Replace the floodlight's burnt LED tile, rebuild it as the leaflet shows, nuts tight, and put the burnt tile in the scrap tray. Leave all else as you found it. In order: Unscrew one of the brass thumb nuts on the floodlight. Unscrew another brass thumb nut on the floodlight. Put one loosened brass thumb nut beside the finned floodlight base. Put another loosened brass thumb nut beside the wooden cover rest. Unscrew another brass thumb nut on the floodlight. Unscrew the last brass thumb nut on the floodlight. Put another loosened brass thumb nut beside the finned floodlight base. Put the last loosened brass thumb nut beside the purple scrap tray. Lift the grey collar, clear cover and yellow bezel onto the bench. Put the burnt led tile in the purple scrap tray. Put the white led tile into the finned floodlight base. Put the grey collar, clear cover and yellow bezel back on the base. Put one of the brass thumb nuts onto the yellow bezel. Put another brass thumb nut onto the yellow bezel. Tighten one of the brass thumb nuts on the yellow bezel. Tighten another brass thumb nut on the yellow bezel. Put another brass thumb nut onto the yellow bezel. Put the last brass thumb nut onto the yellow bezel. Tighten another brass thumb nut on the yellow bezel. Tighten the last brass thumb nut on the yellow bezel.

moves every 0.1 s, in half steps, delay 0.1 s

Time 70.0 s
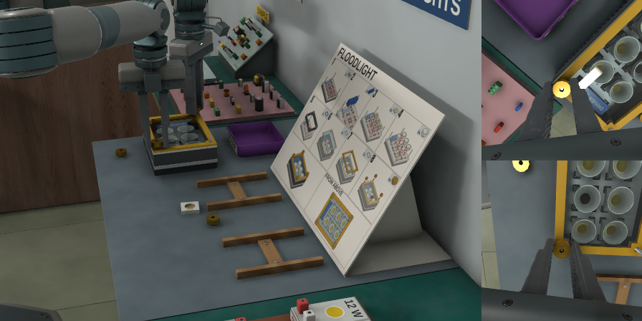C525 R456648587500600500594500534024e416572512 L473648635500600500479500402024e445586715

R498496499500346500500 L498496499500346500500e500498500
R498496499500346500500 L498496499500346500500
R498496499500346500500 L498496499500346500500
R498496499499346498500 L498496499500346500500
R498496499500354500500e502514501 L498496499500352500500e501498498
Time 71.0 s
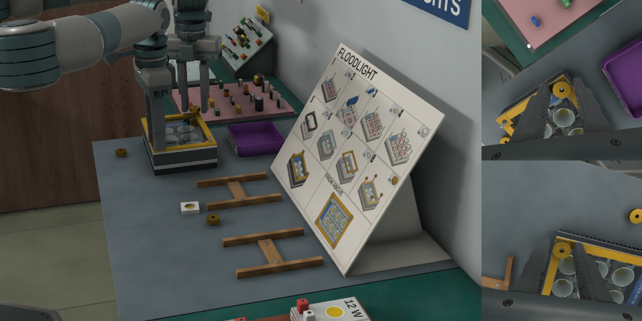C525 R456648587500600500464500593035e416576511 L473648635500600500598500482035e445585716

R498498499500508500500 L498498499500508500500
R496498499499546498500 L497496497499546498500
R496498499499590498500 L497496497499590498500
R496498499499624498500e499488502 L498496499499624498500
R498498499500644500500 L498498499500642500500e500500500
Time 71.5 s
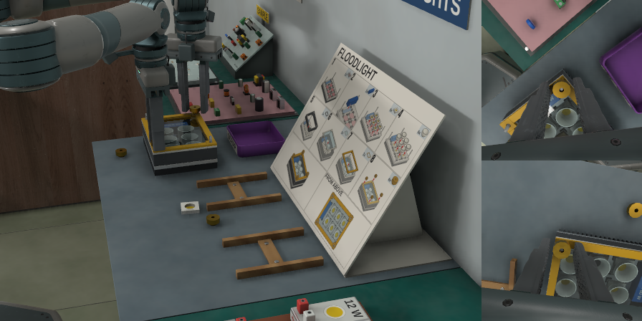C525 R456648587501600500488500599035e416575511 L473648635500600500591500458035e445585716

R498498499500650500500 L498498499500650500500
R498496501502652499500 L498496499502652499500
R498498499502654499500 L498498499502654499500
R498498499502654499500 L498498499499654498500
R498498499500654500500 L498498499500654500500
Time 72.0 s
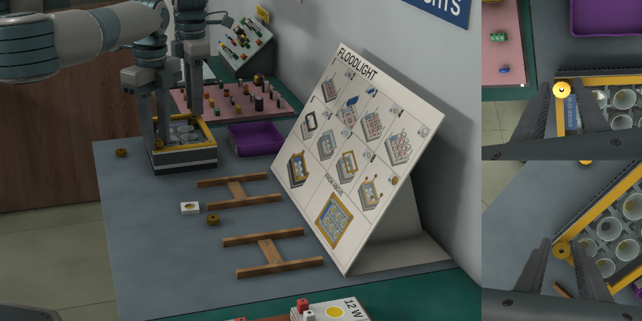C525 R456648587500600500576500565035e416573512 L473648635500600500515500401035e445585715

R498496499500654500500e500484506 L498498499500654500500e502500501
R498498501500654500500 L498498499500654500500
R498498499499654498500 L498496499499654498500
R498498499499654498500 L498498499499654498500
R498498499501654498500 L498498499500654500500
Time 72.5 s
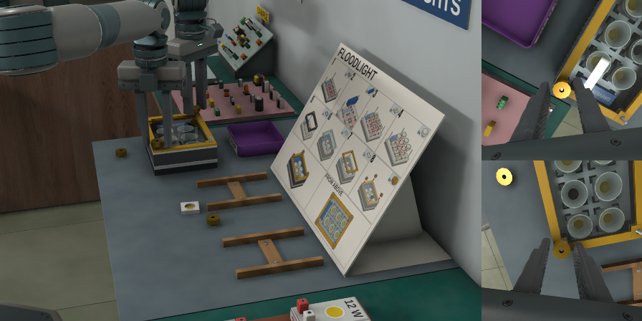C525 R456648587500600500595500469035e416569513 L473648635500600500424500435035e445586716

R498498499502654499500e500482506 L498498501500654500500e501500498
R498498499502654499500 L498496499500654500500
R498498499500654500500 L498496499499654498500
R498498499500654500500 L496498499499654498500
R498498499500654500500 L498498499501654498500
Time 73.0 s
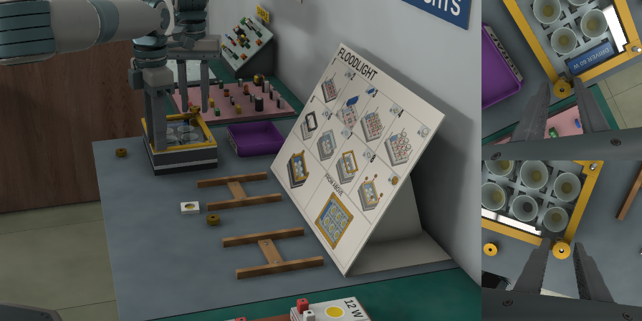C525 R456648587500600500524500403035e415565514 L473648635500600499405500530035e445586716

R498496499499654498500 L498498499502654499500
R498498499499654498500e497472511 L498498499502654499500e503498495
R498498499499654498500 L498498499502654499500
R498498499500654500500 L498498499500654500500
R498498499502654499500 L498496499500654500500
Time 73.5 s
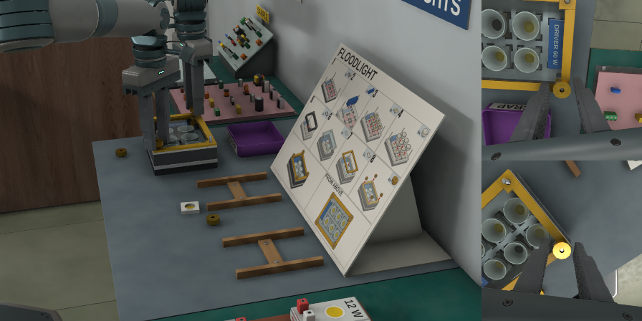C525 R456648587500600500430500428035e415560515 L473648635500600500475500597035e445586715

R498498499502654499500 L498498499500654500500
R498498499500646500500 L498498499500646500500e501500498
R496498499500608500500 L498498499500608500500
R498496499500564500500 L498498499499564498500
hold
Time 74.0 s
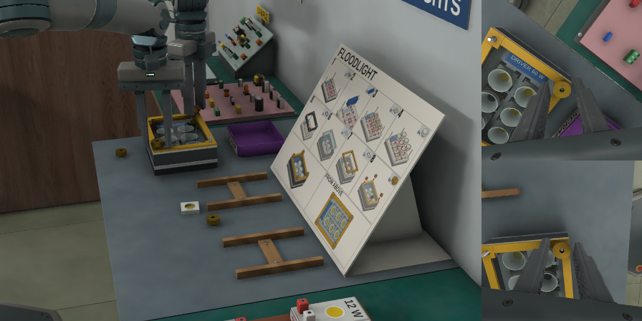C525 R456648587500600500401500511035e414555517 L473648635500600500561501579035e445586716

R498498499500510500465 L498496499501510498465
hold
hold
L498496499500500500500
hold
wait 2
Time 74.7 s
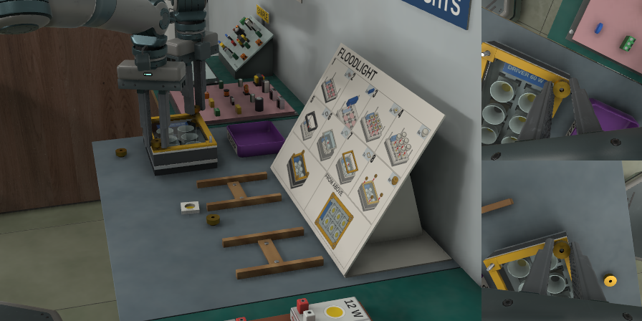C525 R456648587500600500402500518024e414555517 L473648635500600500567500574023e445586716

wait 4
R498498499500456500500 L498496499500456500500
R498498499500410500500 L498494499500410500500
R498498499500372500500 L498494499500372500500
R498498499500354500500 L498494499500356500500
R498496499500350500500 L498494499500350500500e503498497
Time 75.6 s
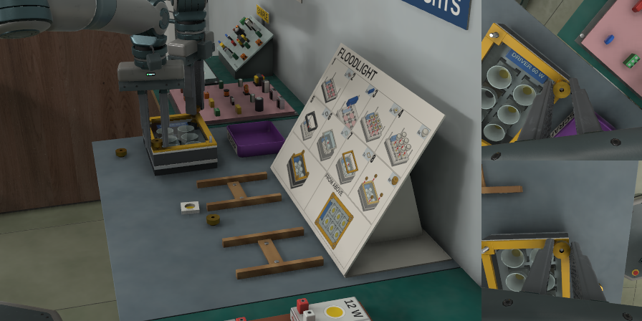C525 R456648587500600500403500475024e414558515 L473648635500600500530500596023e445587715

R498496499500346500500 L498494499500346500500
R498496499500346500500 L498494499498346501500
R498496499500346500500e505526496 L498494499498346501500e501496498
R498496499498346501500 L498494499498346501500
R498496499498346501500 L498494499500346500500
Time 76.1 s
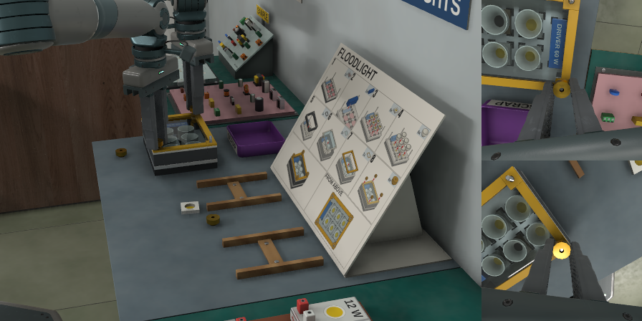C525 R456648587500600500469500405024e415563513 L473648635500600500435500576023e445586715

R498496499498346501500 L498494499500346500500
R498496499500346500500e504520501 L498494499500346500500e501496498
R498496499500346500500 L498494499500346500500
R498496499500346500500 L498492499500346500500
R498496499500346500500 L498492499500346500500
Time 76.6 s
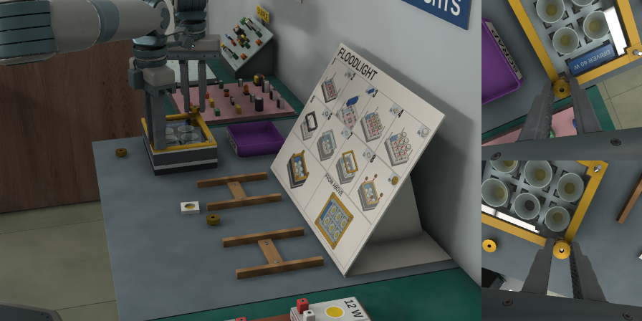C525 R456648587500600500565500424024e416567513 L473648635500600500401500485023e445586715

R498496499500346500500 L498492499500346500500
R498496499500346500500e504520501 L498492499500346500500e501496498
R496494499500346500500 L498492499500346500500e500494500
R496494499500346500500 L498492499500346500500e501494498
R496494499500346500500 L498492499500346500500e501498498
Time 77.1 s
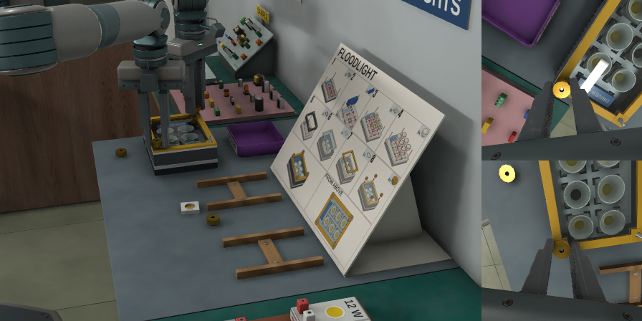C525 R456648587500600500599500514024e416571512 L473648635500600500460500408023e445585715

R496494499500346500500 L498492499500346500500e500496500
R496494499500346500500 L496492499500346500500
R496494499500346500500 L496492499500346500500
R496494499500346500500 L496492499500346500500
R498494499500346500500 L496492499500346500500
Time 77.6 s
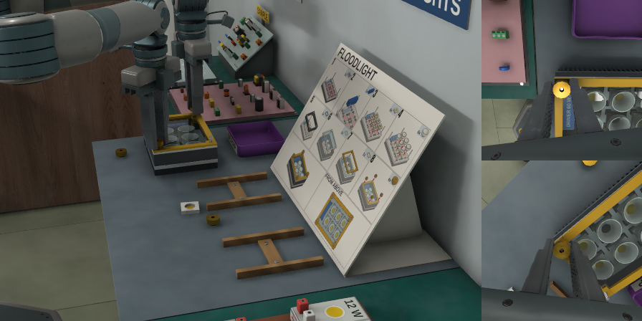C525 R456648587500600500540500592024e416574511 L473648635500600500557500418023e445585715

R498494499500354500500 L496494499500352500500
R498500499498392501500 L498500499500390500500e501500498
R498500499500436500500 L498500499
hold
L496496499500490500500
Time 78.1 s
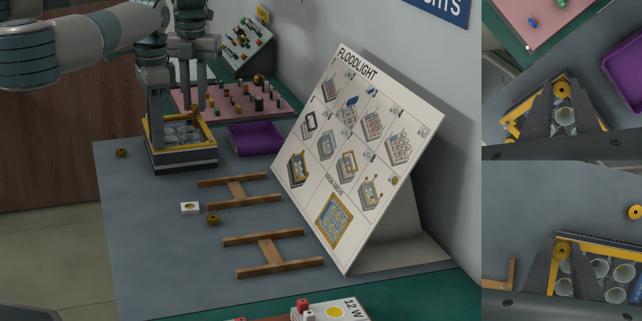C525 R456647587500600500466500594024e416576511 L473647635500600500598500480023e445584716

R498498499500496500500
hold
hold
hold
R496480499 L498482499
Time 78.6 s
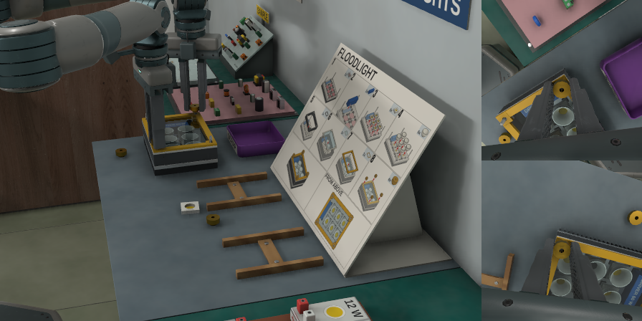C525 R456648587500600500463500593024e416576511 L473647635500600500598500482023e445584716

R495464497499506498500 L498466499500502500500
R490452494499532498500 L503448489500516500500
R482452488500564500500 L512444476500534500500
R476468482500596500500e486468479 L527458455502568499500
R471486477500620500500 L540478435502596499500
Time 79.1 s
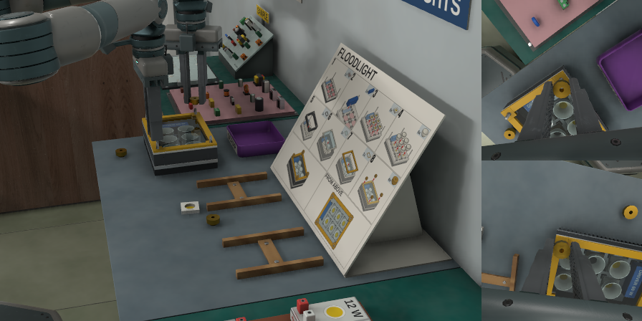C525 R455641586501600500481500598024e415571510 L474641634500600499596500473023e446581713

R468500474500632500500 L550494420501618498500
R466504474500638500500 L555504412499630498500e536504405
R466508474502642499500 L556508412499636498500e533502402
R464508475502642499500 L556510412499638498500
R466510476502642499500 L556512412499638498500
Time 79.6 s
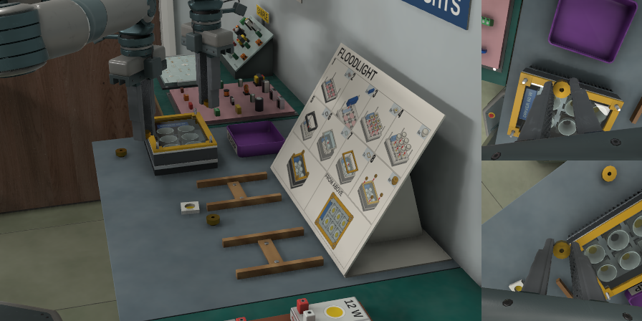C525 R449641581500600500563500578024e412568504 L484640619499600500549501413023e453581695

R466514476500642500500 L556514412499638498500
R466516476501642502500e485488477 L556520412499638498500
R468520476500644500500 L555528414499638498500
R469526478500642500500 L552538417499636498500
R471538479500636500500 L548548425499628498500
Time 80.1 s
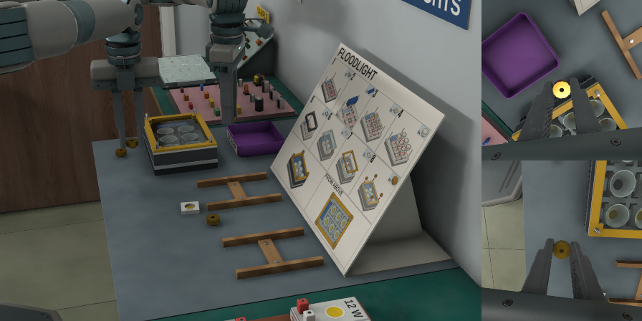C525 R444645577500600500600500495024e409565500 L496644602499600500461500408023e457583676

R477558484500610500500 L536564442499600498500
R482574488500576500500 L525576462498568499500
R488580493500544500500 L511580480499538498500
R493574498 L504572491
R496558499 L499554498
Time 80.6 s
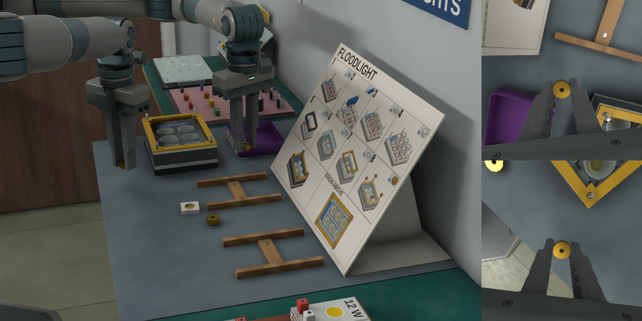C525 R440657574500600500580500439024e409571498 L502657593500600500419500442023e457590666

R498540501 L498538501
R498524501
R498512501499500498516 L496510501498500501516
L498502501
hold
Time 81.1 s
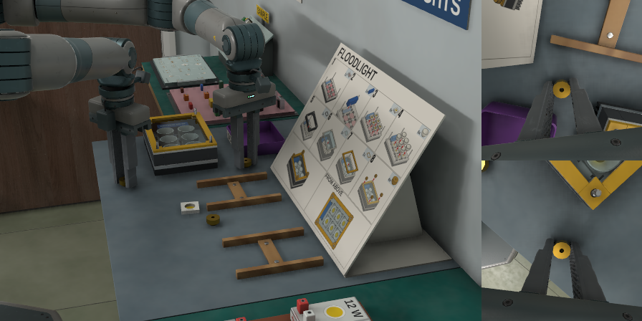C525 R440664574500600500578500438040e410575498 L502664593500600500418500443040e457593666

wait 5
L498498501
hold
hold
R498488501 L496484501
R498478501 L496466501
R498462501e495474497 L497442503
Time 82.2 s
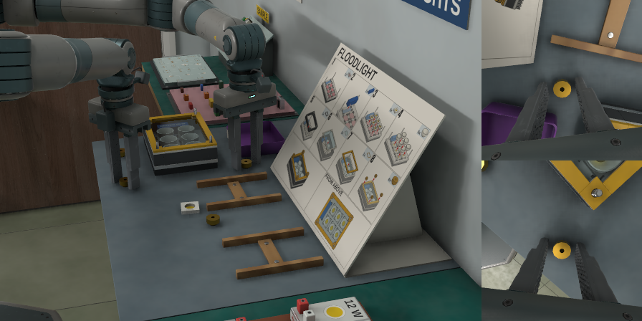C525 R440663574500600500578500438040e410574498 L502662593500600499418500443039e457593666

R498450501 L493426506500504500500
R498442501 L485422521500516500500
R498438501 L472422543500532500500
R498436501 L456432572500552500500
R498436501 L442442597500570500500
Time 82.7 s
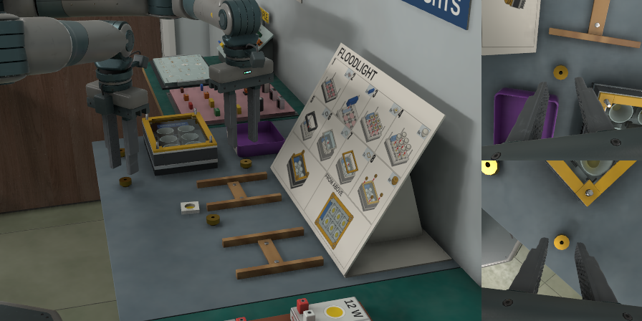C525 R440653574500600500578499438040e408568497 L499649598500600499411500455039e457586673

R506440507500498500500 L430456615500582500500
R518446514502496499500 L423470625500590500500
R539458527502490499500 L420482630501592502500
R554472537502486499500 L420492632501592502500
R561486541502482499500 L425498627501588502500e452502634
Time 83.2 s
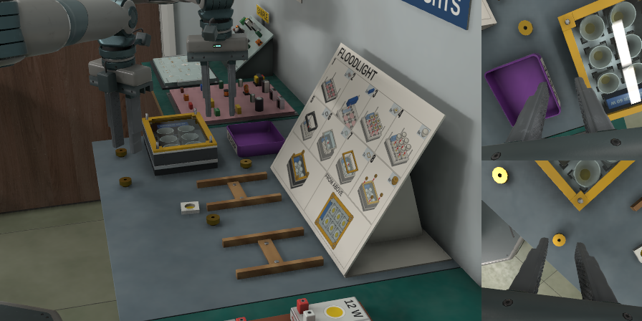C525 R445644577500600501581500441040e409563501 L485643621501600499400501510039e452584700

R559498540502484499500 L430502615499580502500
R548506530501486498500 L442506591501566502500
R533510522501490498500 L456510564501548502500
R520508511 L473510537501530502500
L484506519
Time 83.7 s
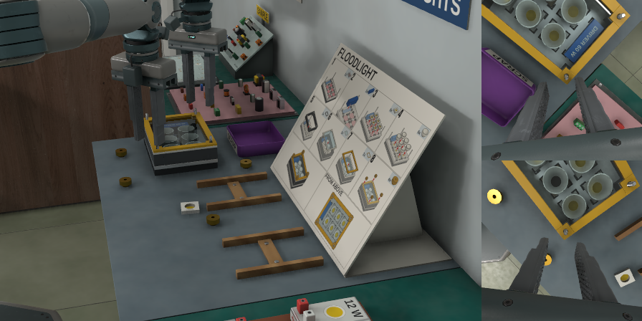C525 R454644583501600501585500448040e413566508 L475644638500600498413501549039e444585717

hold
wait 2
L498498499
hold
hold
L497498497
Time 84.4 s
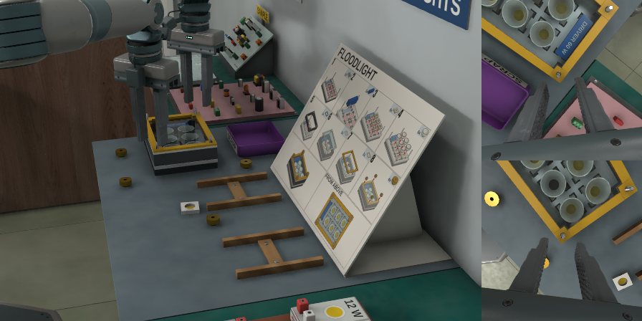C525 R454645584501600502586500448040e413566508 L475645639499600498414500552039e443585718

L499498496
hold
hold
L498498499
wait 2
R498512499 L498512499
R498526501 L497526497
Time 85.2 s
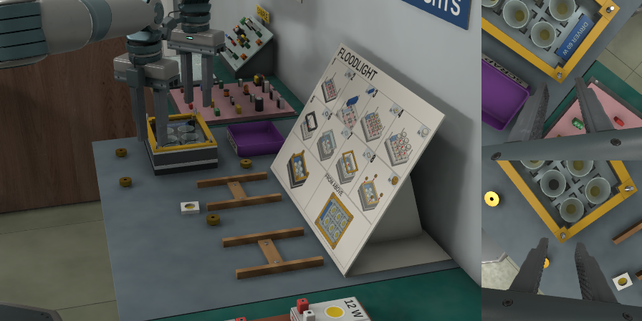C525 R454645584501600502586500448040e413566508 L475645639499600498414500551039e444585718

R498548501 L497548497
R498562501 L497560497
R498562499 L498560499
R498552501e505528503 L497552497
R499534504 L496532493
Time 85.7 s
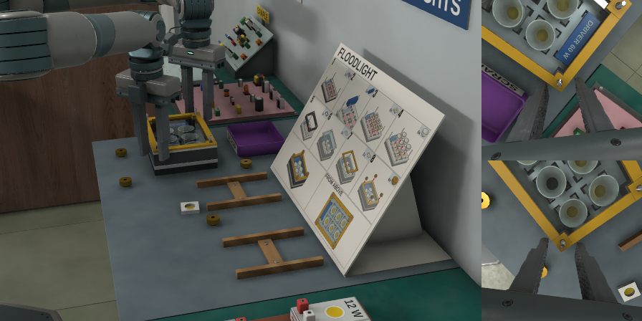C525 R455655584501600501586500448040e415572509 L475655638499600498414500551039e444590718

R500518508 L493516490
R503506512 L492504486
R503500512 L492500486
R503498510 L492498488
R500498508
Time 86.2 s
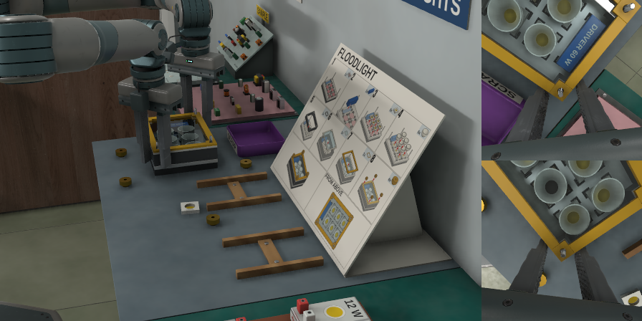C525 R455658585501600501586500448040e416573511 L474658637499600499414500551040e444592717

hold
hold
R500484506 L495486489
R500470506 L495470491
R500446506 L495446491
R498424507 L493424491e505462495
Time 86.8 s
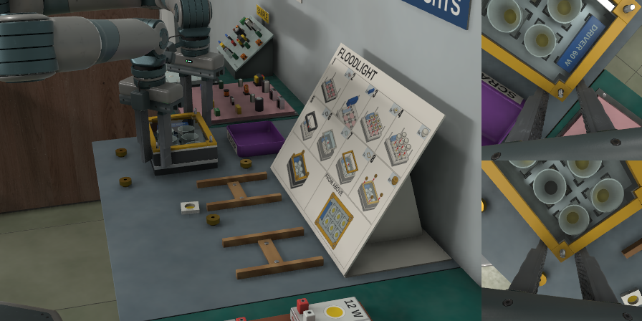C525 R455656585500600500585500448040e416571511 L474656637499600500414500552040e444590717

R498410507 L493408491
R497404505 L493402490
R497408497 L493408481
R493418483 L489418468
R488442458 L483442440
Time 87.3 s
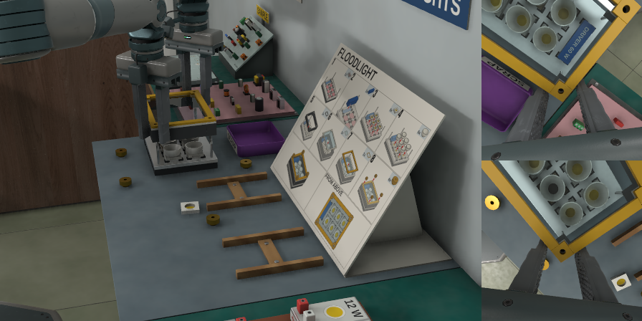C525 R455641585501600500585500448040e413562510 L474641636499600499414500552040e445582715

R483468430 L478468413
R478488404 L473488389
R473502389 L471502373
R471508381 L467508366e538498390
R471510379 L466510362
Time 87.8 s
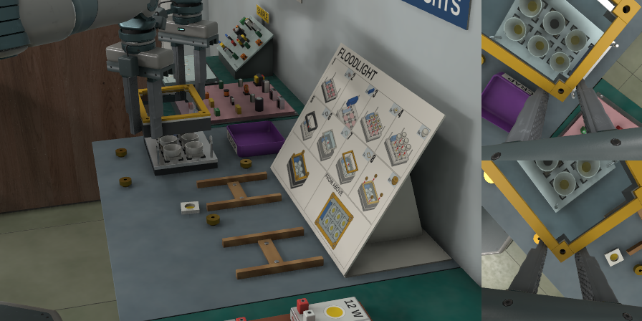C525 R452637569501600500585500448040e405562494 L471637620499600500414499551040e452581700

R471510379e432514403 L464510363
R470510378e429514408 L466510362
R470510378e425516411 L465510360
R470512378e422520414 L465512360
R471518379e424524421 L466518362
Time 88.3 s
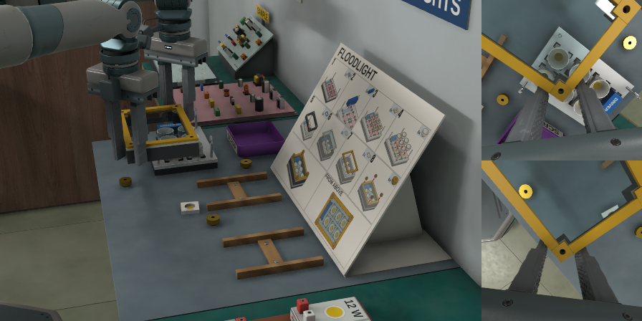C525 R447640544501600501586500448041e392564476 L466640596499600500414499551040e457580678

R472528383 L465528366
R474542391 L467542374
R477556403 L471558388
R483572430 L476574413
R488582458501498498500 L481582441
